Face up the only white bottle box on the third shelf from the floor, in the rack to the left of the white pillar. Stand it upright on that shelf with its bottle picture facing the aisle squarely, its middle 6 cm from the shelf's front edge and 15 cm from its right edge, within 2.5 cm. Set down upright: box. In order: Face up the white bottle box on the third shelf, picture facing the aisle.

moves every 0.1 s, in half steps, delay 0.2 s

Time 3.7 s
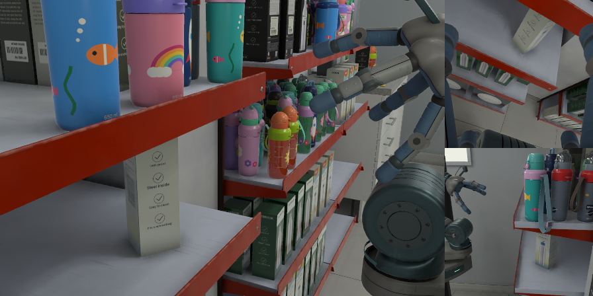C517 R541532396431560540562522575161t500407658i593500658m500593658r407500658e621550368

hold
R500504500
R500512500e500512500
R500522500e500522500
R500532500e500532500
R500542500e502542499
R501550502e502550499
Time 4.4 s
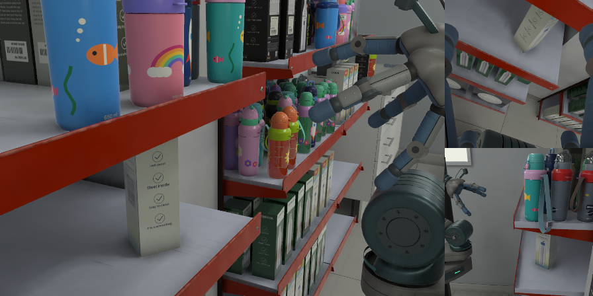C517 R541535396431560540562522575161t500407658i593500658m500593658r407500658e621553368

R501548502e502548499
R500540500e500540500
R499538498e500538500
R500540500e500540500
R500540500e500540500
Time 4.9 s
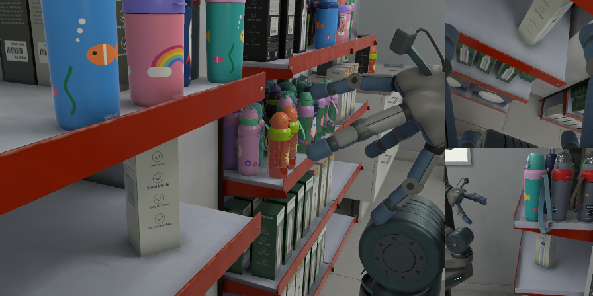C517 R541547396431560540562522575161t500407658i593500658m500593658r407500658e621564368

R500542500e500540500
R500536500e501536502
R501534502e501536502
R500538500e500540500
R500544500e500544500
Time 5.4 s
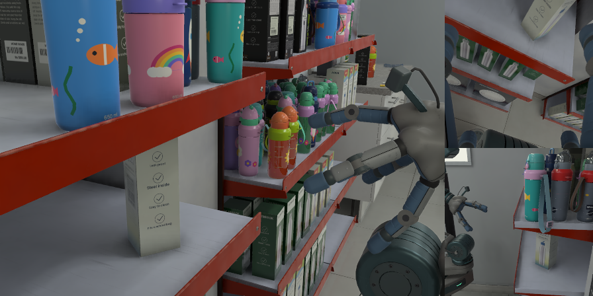C517 R541558396431560540562523575161t500407658i593500658m500593658r407500658e621575368

R500544500e500542500
R500538500e500538500
R500540500e500540500
R500542500e500542500
R500540500e500540500
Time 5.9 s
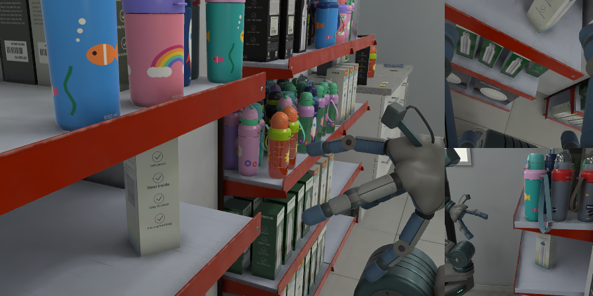C517 R541568396431560540562522575161t500407658i593500658m500593658r407500658e621585368

R502538499e500538500
R502536499e500538500
R500534500e499534503
R500526500e497526503
R501514502
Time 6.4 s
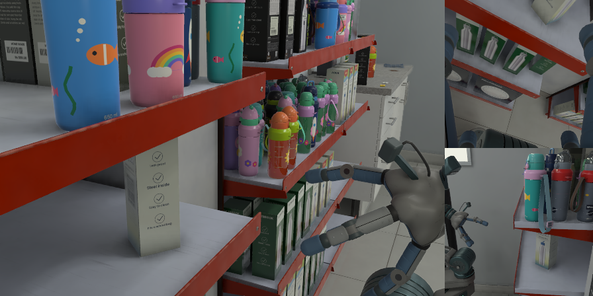C517 R541579396431560539562522575161t500407658i593500658m500593658r407500658e621596368

hold
hold
hold
hold
R493500509502496499500
R486500519505490496500
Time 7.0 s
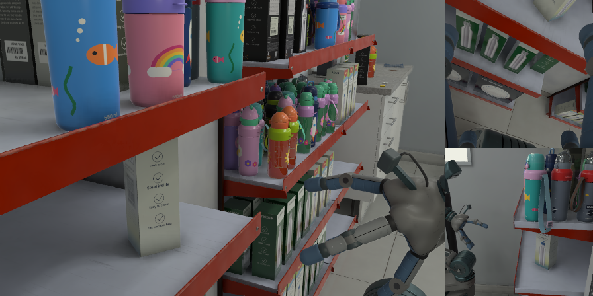C517 R541581396431560540562522575161t500407658i593500658m500593658r407500658e621600368

R478502531508482494500
R473502539510478494500
R469502550513474495500
R463502557515470494500
R460500560517466495500
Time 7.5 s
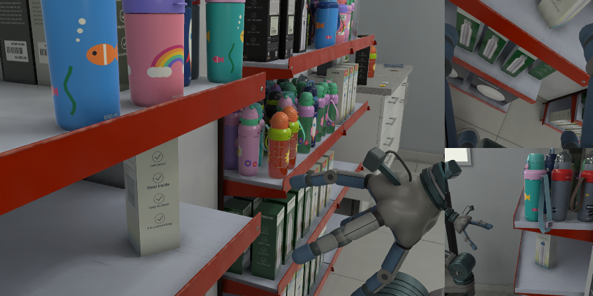C517 R537582402429561535554516582161t500407658i593500658m500593658r407500658e621597374

R460500560518466497500
R460500560519468499500
R460502560519468499500
R460502560520468500500
R460500560519468503500e486446523
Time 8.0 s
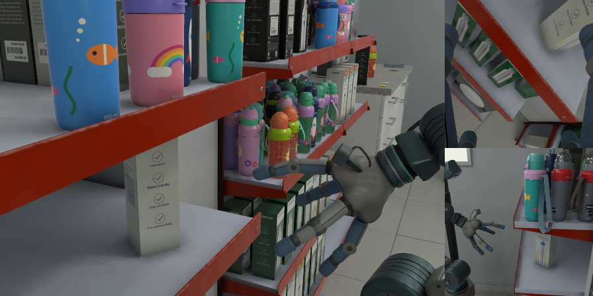C517 R527582417424561522528500596161t500407658i593500658m500593658r407500658e623587384

R459500558519468505500
R461500557519468505500
R461502557519468505500
R461502557520468507500
R460502556519468509500
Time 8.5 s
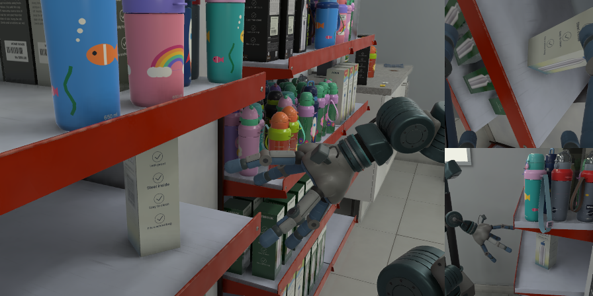C517 R516582432418557509499483599161t500407658i593500658m500593658r407500658e619572391

R460500556519470509500
R460500556520470511500
R461502553518470512500
R463502552517470515500
R465500551517470515500
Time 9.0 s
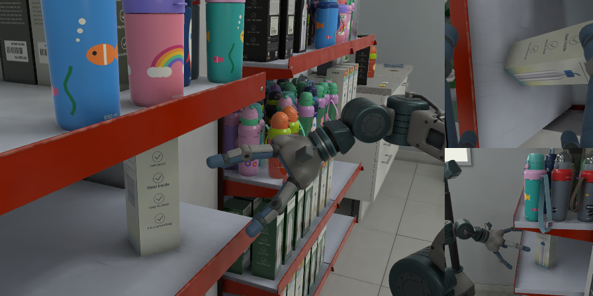C517 R505582446414551494473465590161t500407658i593500658m500593658r407500658e609558407

R466500549518470516500
R465502545518470516500
R467502540516472517500
R471502534514474518500
R480502524511478517500e477512570
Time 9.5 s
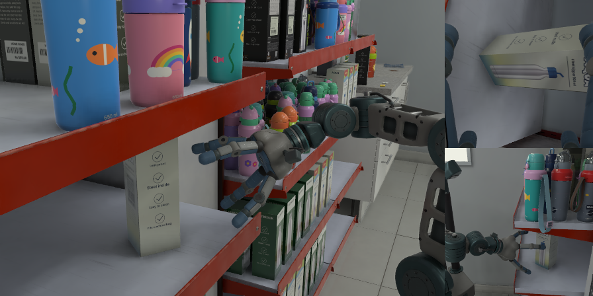C517 R496582458412542477456447573161t500407658i593500658m500593658r407500658e598553430

R484502513508480514500e488514559
R492500501506484510500e494512542
R497500493503488507500e497508525
R503498486502492506500e502504510
R504500490501496502500e505502502
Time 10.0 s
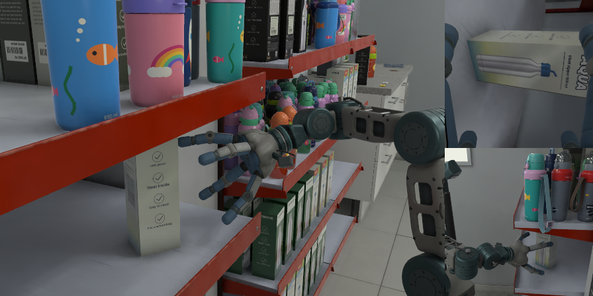C517 R491583463413534463450435557161t500407658i593500658m500593658r407500658e592555447

R501500493500498500500
R501500497
hold
hold
R490500498t500505500i495500500m500495500r505500500
R477502492500498500500
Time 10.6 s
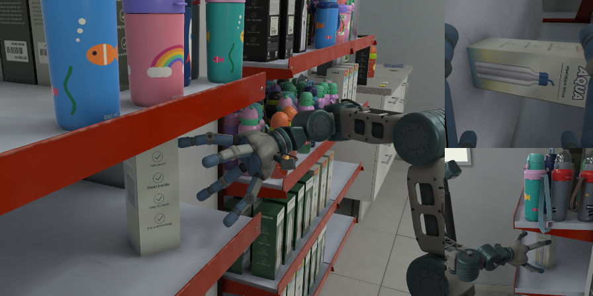C517 R491582461414532460449433554161t500407658i593500658m500593658r407500658e592556448

R464504487498496501500t500505500e483506511
R454502482499496503500t500504500i496500500m500496500r504500500e479508511
R448502478t500504500i496500500m500496500r504500500
R442502474499498503500t500504500i496500500m500496500r504500500
R447502477499498503500t500504500i496500500m500496500r504500500
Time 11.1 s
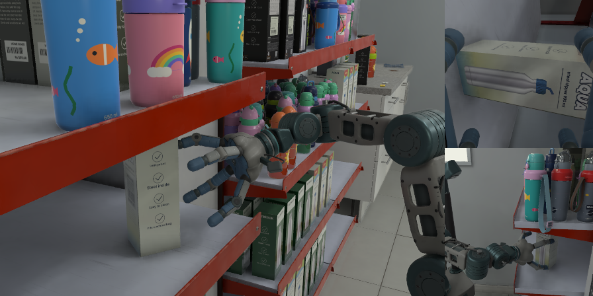C517 R483583458415531458449433553154t500414658i587500658m500587658r413500658e589557450

R456502482t500504500i496500500m500496500r504500500
R466502482499500503500t500504500i496500500m500496500r504500500
R474500485t500504500i496500500m500496500r504500500
R484500492t500504500i497500500m500497500r504500500
R489500494t500504499i497500499m500497499r503500499
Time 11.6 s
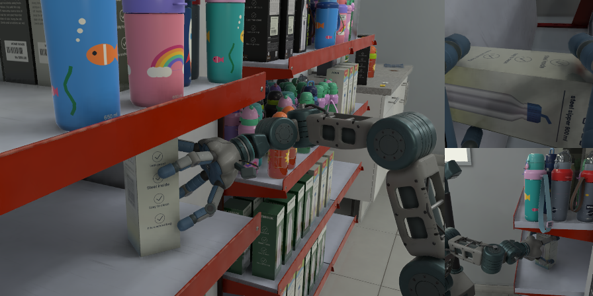C517 R471583452415529456449432553140t500421658i580500658m500580658r420500658e580558450

Rt500504499i497500499m500497499r503500499
Rt500504500i496500500m500496500r504500500
Rt500506500i495500500m500495500r505500500
Rt500506500i495500500m500495500r505500500
Rt500505500i495500500m500495500r505500500
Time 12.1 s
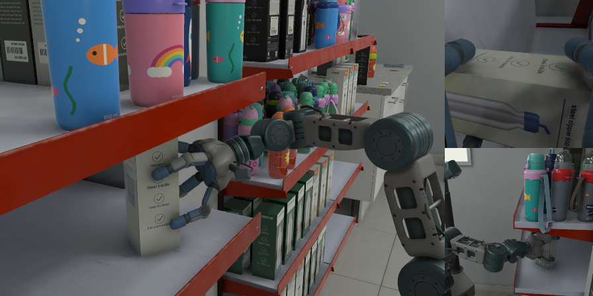C517 R469583451415529456449432554129t500428657i575500657m500575657r425500657e579558449

Rt500506500i495500500m500495500r505500500
Rt500506500i495500500m500495500r505500500
Rt500500501i495500500m500499500r501500500
R500498500t500499500i495500500
Ri499500500
Rt500506500i494500501m500492501r509500501
Rt500512500i486500500m500484500r517500500
Rt500515499i479500499m500478499r523500499
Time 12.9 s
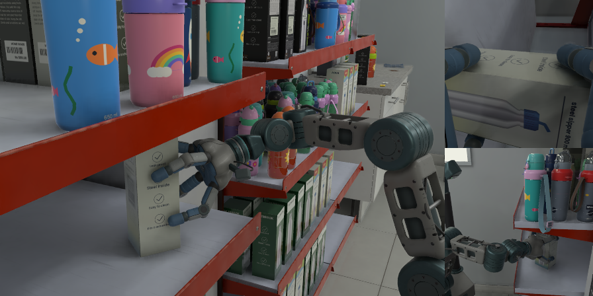C517 R469583451415529456449432554115t500435657i566500658m500569658r431500658e579558449

R500500500m500479499r521500499
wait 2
R504492498500504500500
R508486499500510500500
R516484498500518500500
R520488496500524500500
R526492494500530500500
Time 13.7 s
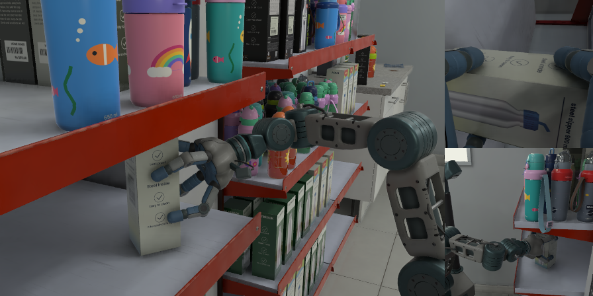C517 R469582451413529459451432555109t500438657i563500658m500566658r434500657e581557447

R530496494500534500500
R532498493500536500500
R532500493502536499500
R529500492502536499500
R530500494500536500500
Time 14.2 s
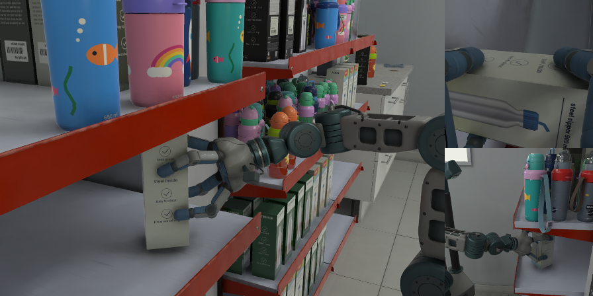C517 R476581451406529484468433567109t500438657i562500658m500565658r435500657e597553430

R528498495500536500500
R527498493502536499500
R527498493501536497500
R526498494499534498500
R521500498500530500500
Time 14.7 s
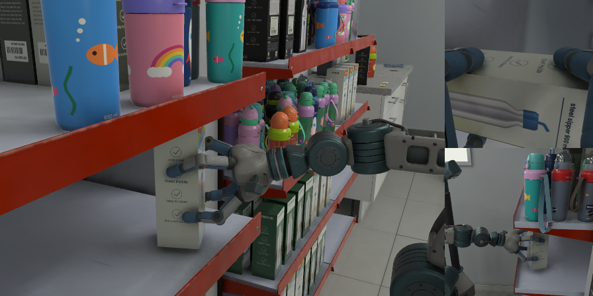C517 R483581450406529516491432573108t500438657i562500658m500565658r435500658e613559417

R516502498500526500500e501534502
R514506496500522500500e494526500
R511508495500516500500
R506510498500510500500
R502508499
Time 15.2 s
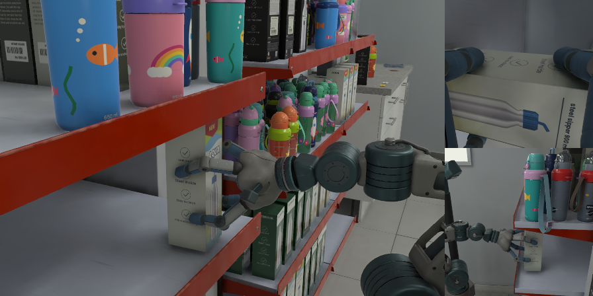C517 R489582450412529539510432573108t500438657i562500658m500565658r435500658e617568416

hold
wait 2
Rt500505500i492500500m500491500r509500500
R502502499t500499500i501500500m500501500r499500500
R504500498t500498500i502500500m500502500r498500500
R504500498t500496500i504500500m500504500r496500500
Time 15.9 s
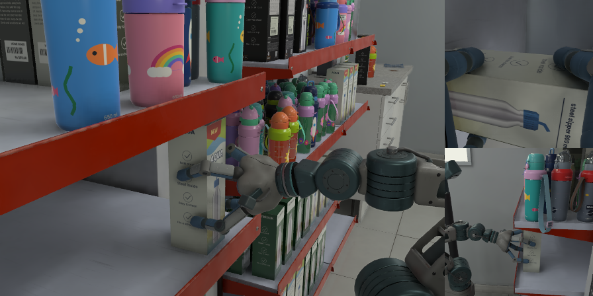C517 R490583450414529543513432572108t500438657i562500658m500565658r435500657e616570415

R511498495499500498500t500489500i510500500m500510500r490500500
R520496492498500494500t500476500i524500499m500524499r476500499
R537494485496498491500t500474500i524500500m500524499r478500500
R550496479495498487500t500485500i518500499r483500499
R566496477491496484500t500494500i509500500m500506500r493500500
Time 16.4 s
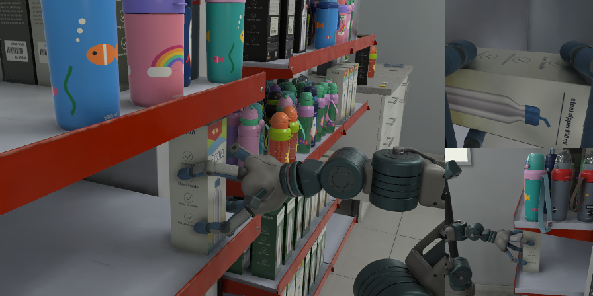C517 R493583448415531542512433573135t500423657i575500658m500578658r422500658e618572416

R574496474489494479500r498500500
R578496478490492476500i501500500
R571498479490490476500
R563500485492490480500
R554500488492492482500
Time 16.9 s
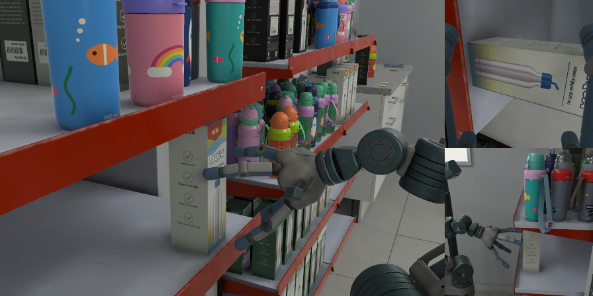C517 R510583442419546536498437578161t500407657i594500658m500594657r406500657e625584412

R542500491494492485500
R531500496495494487500
R521502498496496491500
R512502497498498494500
hold
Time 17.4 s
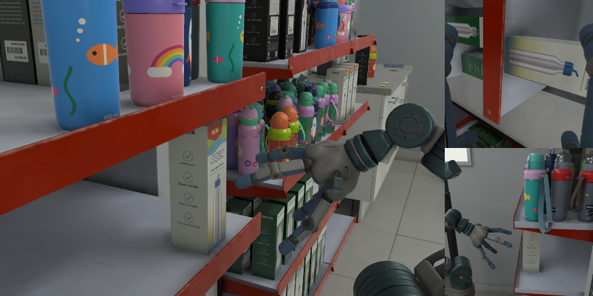C517 R523583439424560526483443581161t500407657i593500658m500594657r406500657e627586410

hold
hold
hold
hold
hold
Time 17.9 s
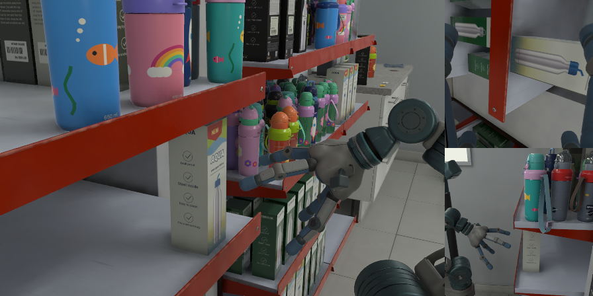C517 R524583438425562525481445581161t500407657i593500658m500594657r406500657e628585410

hold
hold
hold
hold
hold
